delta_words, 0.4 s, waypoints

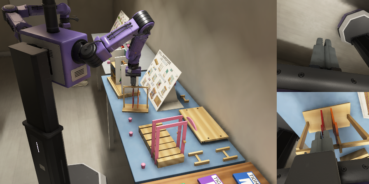R -26 796 1517, 0 100 -2, 100 0 -6, 4. L -509 614 1883, 0 100 0, 42 0 -91, 4. Base. Camera 962, 0 49 87, 100 -1 0

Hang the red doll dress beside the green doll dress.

R up 10 away 10 close 4 L right 0 tipaway 0 open 3
